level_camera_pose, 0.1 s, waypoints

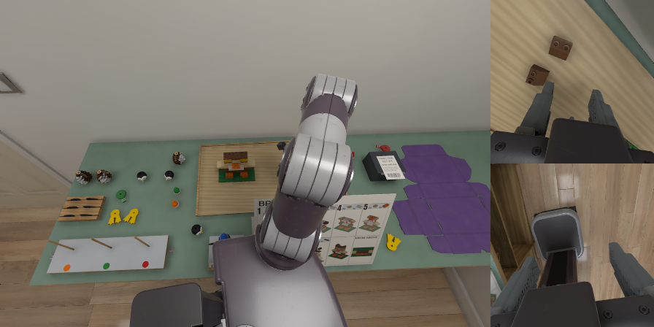R 388 626 -178, 0 100 0, 16 0 -99, 94. L 191 767 431, -1 100 1, -82 0 -58, 48. Base. Head 81 57. Camera 865, 0 84 55, 100 0 0
R597657206500600500516500401094 L548692358499600501418500442048 B500500500 E500500

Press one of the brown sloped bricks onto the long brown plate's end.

L559701354500600500409500459048 E499500
